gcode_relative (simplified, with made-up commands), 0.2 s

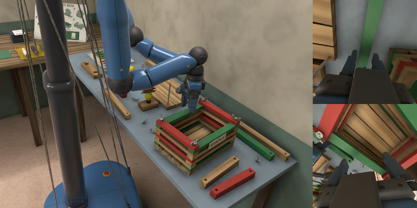R 407 -219 202, 1 0 -100, -32 -95 0, 94. L 486 -53 61, 0 0 -100, 26 -97 0, 42. Base. Camera -110 -1096 843, 31 78 -55, 94 -34 7

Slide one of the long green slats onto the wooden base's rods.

T2 G91 G1 X-0.4 Y-1.2 Z-0.3
